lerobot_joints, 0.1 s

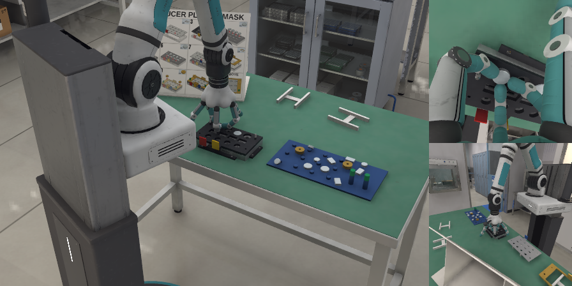R joints -19 30 131 0 19 119, 420 126 28, 0 0 -100, -18 -98 0, 19, tips 0 -17 133, 97 -32 142, 11 15 133, -10 14 133, -93 -30 143. Torso joints 715. Base. Camera -474 -977 919, 52 65 -56, 78 -63 -1
{"j1.pos": -19.1, "j2.pos": 29.9, "j3.pos": 130.8, "j4.pos": 0.5, "j5.pos": 19.2, "j6.pos": 118.8, "grip.pos": 12, "thumb_x.pos": 0.0, "thumb_y.pos": -17.0, "thumb_z.pos": 133.1, "index_x.pos": 97.2, "index_y.pos": -31.8, "index_z.pos": 141.7, "middle_x.pos": 10.7, "middle_y.pos": 14.9, "middle_z.pos": 133.0, "ring_x.pos": -10.1, "ring_y.pos": 13.9, "ring_z.pos": 133.2, "little_x.pos": -92.8, "little_y.pos": -29.8, "little_z.pos": 143.0, "t1.pos": 715.3, "forward.pos": 0.0, "left.pos": 0.0, "turn_left.pos": 0.0}

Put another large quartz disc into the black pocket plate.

{"j1.pos": -19.1, "j2.pos": 29.8, "j3.pos": 130.7, "j4.pos": 0.4, "j5.pos": 19.4, "j6.pos": 118.9, "grip.pos": 11, "thumb_x.pos": 0.0, "thumb_y.pos": -17.0, "thumb_z.pos": 132.6, "index_x.pos": 98.1, "index_y.pos": -31.8, "index_z.pos": 141.3, "middle_x.pos": 10.2, "middle_y.pos": 14.8, "middle_z.pos": 132.5, "ring_x.pos": -9.7, "ring_y.pos": 13.8, "ring_z.pos": 132.7, "little_x.pos": -92.8, "little_y.pos": -29.9, "little_z.pos": 142.9, "t1.pos": 715.3, "forward.pos": 0.0, "left.pos": 0.0, "turn_left.pos": 0.0}
